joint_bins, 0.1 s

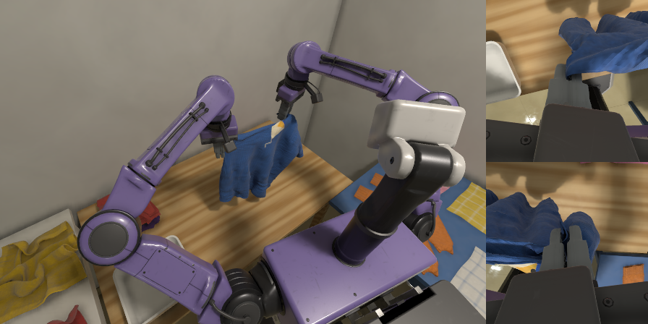R joints 152 18 50 77 -1 -105 46, 509 -95 390, 14 8 -99, 47 -88 -1, 7. L joints 140 45 81 101 -10 -128 94, 424 163 387, 15 -4 -99, -19 -98 1, 3. Torso joints 642. Base. Camera -46 290 865, 63 -27 -73, -38 -92 1

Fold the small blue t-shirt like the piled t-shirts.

129 125 129 124 130 126 129 13 129 131 128 125 132 121 128 0 129 128 128 128
